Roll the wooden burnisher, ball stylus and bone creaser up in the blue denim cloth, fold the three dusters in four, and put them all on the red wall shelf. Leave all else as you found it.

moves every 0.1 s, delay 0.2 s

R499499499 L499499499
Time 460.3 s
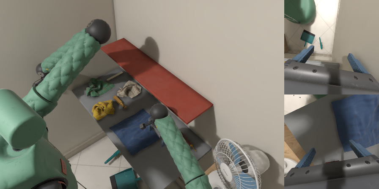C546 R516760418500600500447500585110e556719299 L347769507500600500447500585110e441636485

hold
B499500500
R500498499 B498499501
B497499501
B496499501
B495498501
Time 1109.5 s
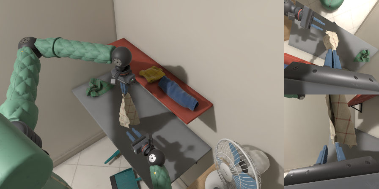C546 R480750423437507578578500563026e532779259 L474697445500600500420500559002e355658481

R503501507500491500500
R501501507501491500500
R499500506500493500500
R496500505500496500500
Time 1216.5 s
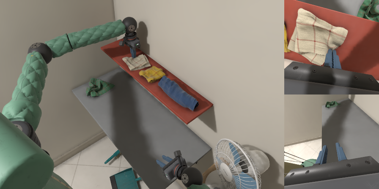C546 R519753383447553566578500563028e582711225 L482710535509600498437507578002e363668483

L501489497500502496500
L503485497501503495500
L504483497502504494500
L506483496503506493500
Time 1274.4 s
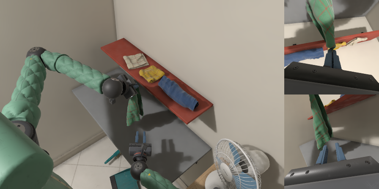C546 R495748419502505600600500498025e578720274 L488695455543558569443458571002e359673482

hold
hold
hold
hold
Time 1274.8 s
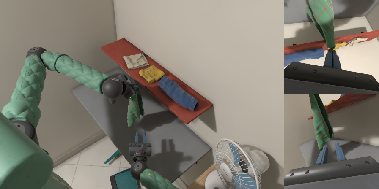C546 R495748419502505600600500498025e578720274 L488695455543558569443458571002e359673482

R500498500500501500500
R500497503500502500497
R501497508500503500500
R501496513500505500500
R502495517500506500500
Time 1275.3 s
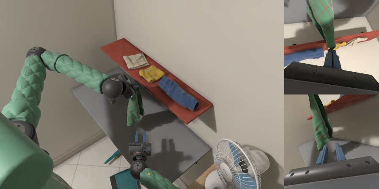C546 R495747420504506600600500496024e578721275 L488694454543558569443458571002e359673482

R502495519501506499500e494502524
R502495518501506499500
R502496515500505500500
R502496513500503500497
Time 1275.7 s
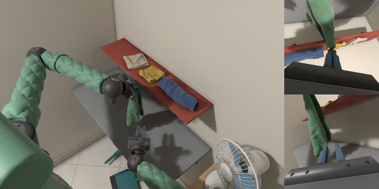C546 R496746428511505599599500489022e575722283 L488695455543558569443458571002e359673482

R502497511500502500497
R502498510
R502499509
R502499508
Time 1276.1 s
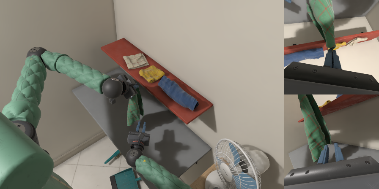C546 R497745434516505599599500484019e573722289 L488694454543558569443458571002e359673482

R502499507
R501499504
R500498502
R499498500
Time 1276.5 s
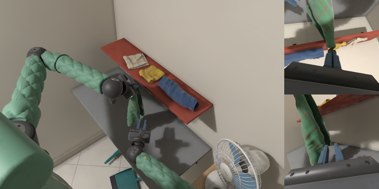C546 R498746438516505599599500484019e573722292 L488695455543558569443458571002e359673482

hold
hold
hold
hold
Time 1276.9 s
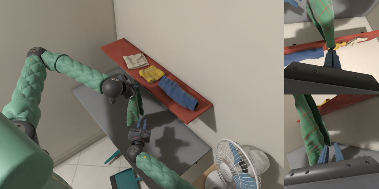C546 R497746438516505599599500484019e572722292 L488694455543558569443458571002e359673482

hold
R500498500
R501498503
R501498505
R501499506
R501499507
R501498507
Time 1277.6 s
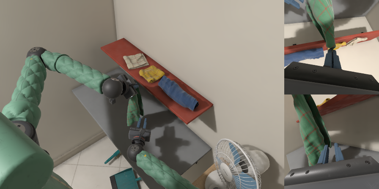C546 R498746440516505599599500484019e572722293 L488694455543558569443458571002e359673482

R501498507
R501498507
R501498506
R500498503
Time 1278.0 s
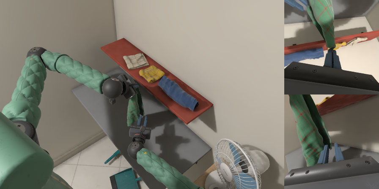C546 R498746444516505599599500484019e571722296 L488695455543558569443458571002e359673482

R500498501
hold
hold
hold
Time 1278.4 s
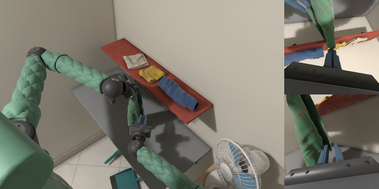C546 R499746446516505599599500484019e571722297 L488695455543558569443458571002e359673482

R499499499500500500481
hold
hold
hold
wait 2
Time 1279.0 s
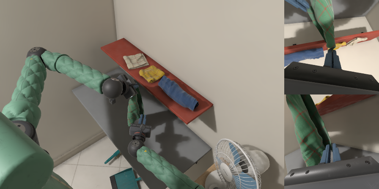C546 R498746446516505599599500484002e571722297 L488695455543558569443458571002e359673482

hold
hold
hold
hold
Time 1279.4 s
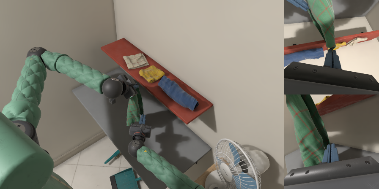C546 R498746446516505599599500484002e571722297 L488695455543558569443458571002e359673482

hold
hold
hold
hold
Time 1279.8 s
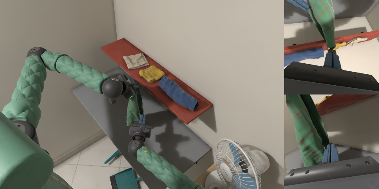C546 R499746446516505599599500484002e571722297 L488695455543558569443458571002e359673482

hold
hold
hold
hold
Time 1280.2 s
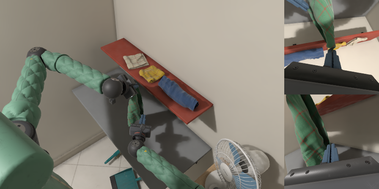C546 R499746446516505599599500484002e571722297 L488695455543558569443458571002e359673482

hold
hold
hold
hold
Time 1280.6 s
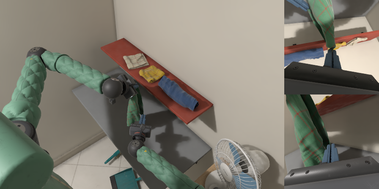C546 R499746446516505599599500484002e571722297 L488695455543558569443458571002e359673482

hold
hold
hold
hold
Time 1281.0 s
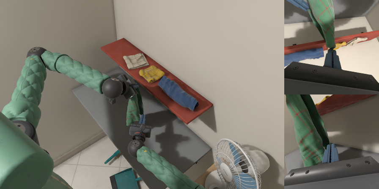C546 R499746446516505599599500484002e571722297 L488695455543558569443458571002e359673482

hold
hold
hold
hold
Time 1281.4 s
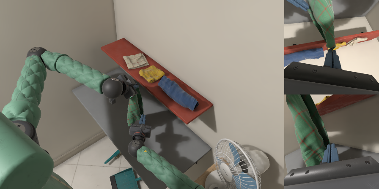C546 R499746446516505599599500484002e571722297 L488695455543558569443458571002e359673482

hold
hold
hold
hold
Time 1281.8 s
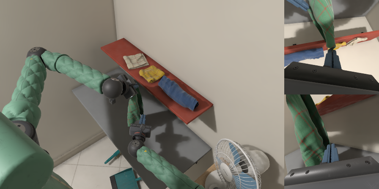C546 R499746446516505599599500484002e571722297 L488695455543558569443458571002e359673482

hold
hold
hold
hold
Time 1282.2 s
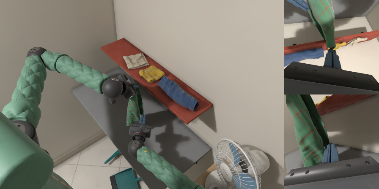C546 R499746446516505599599500484002e571722297 L488695455543558569443458571002e359673482

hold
Re497507499
Re493519493
Re489529489
Re487532488
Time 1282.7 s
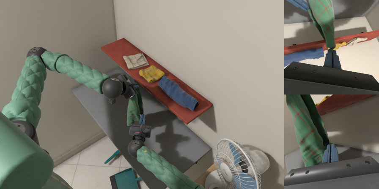C546 R499746446516505599599500484002e570722297 L488695455543558569443458571002e359673482

Re486532488
Re485531489
Re484531489
Re483529490
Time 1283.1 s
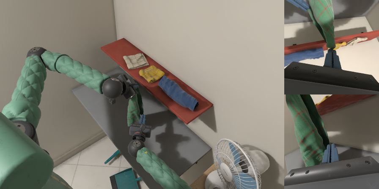C546 R499746446516506599599500484002e566734292 L488694454543558569444458571002e359673482

Re482528491
R499498497500499500500e485522492 L499499498500501500500
R499497494498498500500e498505495 L496500498499503501500
R499495491496497499500 L493500498498506501500
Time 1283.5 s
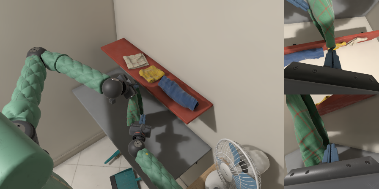C546 R499746446516506599599500484002e559746287 L488694455543558569443458571002e359673482

R499495490494496498500 L492500499498508502500
R499496489493496498500 L491501499497509502500
R499495488492495498500 L491501498497509502500
R499495487492495498500 L490501498497509501500
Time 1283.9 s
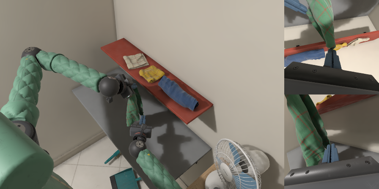C546 R498745443512511599599498488002e562744284 L486695455547561564450459576002e352672480

R499494486491495498500 L490502498497510502500
R498494486491494498500 L489502498496511502500
R498493486491494498500 L489502497496511502500
R498493486490494497500 L489503497496512502500
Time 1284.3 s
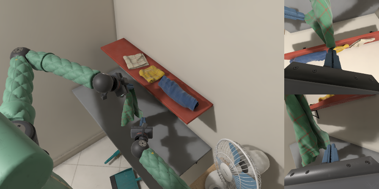C546 R498743438506522597600494495002e570731284 L482697455553565555461461584002e340670477

R498492485490494497500 L489504497496513502500
R498492485490493498500 L488503498496512502500
R498492485489493498500 L488504498496512502500
R498491485489493497500 L488504497496513503500
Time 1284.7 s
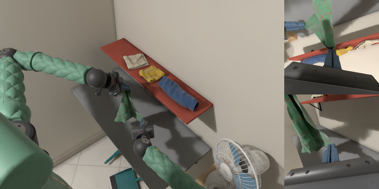C546 R497741433499534594599490505002e578714285 L478699454560569541478465591002e326668471

R497491484489493497500 L488505497496514503500
R497490484488493497500 L488506497496514503500
R496490484488493497500 L487506496495514503500
R497490485488493497500 L487506496495514502500
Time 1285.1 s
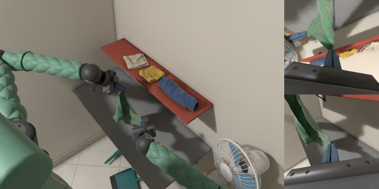C546 R497738427492548587598488516002e584693286 L473701453563573526496470595002e315665465

R496490485489493497500e500445511 L488506496495513502500
R496489485489493497500e497444511 L489506495496513502500e497500497
R496489485488493497500e494442513 L490507495496514503500
R495488486488493497500e492439513 L490506495496514503500
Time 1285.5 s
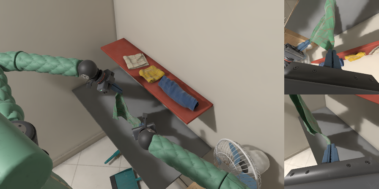C546 R495734421486562577595487527002e586670289 L468704452564576508516477596002e308664460

R494489487489493497500e488442515 L489508495496513503500
R495488487489493497500e486442514 L490507495496513502500
R495489487489493498500 L490507494495513502500
R494489487489493498500 L491507494496513503500
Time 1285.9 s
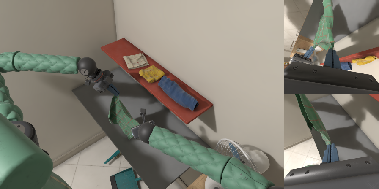C546 R493730416483574565592488538002e583646293 L464708451561579491535484592002e304664457

R495489488490494497500 L491507494496512503500
R495489489490494497500 L492507494496512503500
R495489489491494498500 L492507494496512502500
R495490490491494498500 L493506494497511502500
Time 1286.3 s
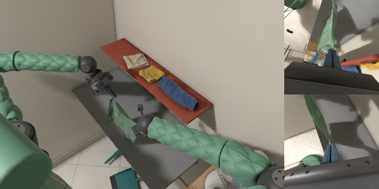C546 R492726411480584551587491548002e577626296 L460711449555580475552491585002e304664457

R495491490491495498500 L493505494497510502500
R495491491492495498500 L494505494497509502500
R495491491493495498500e495495508 L494505494497509502500
R495492492493495498500e500505507 L494505495498509502500
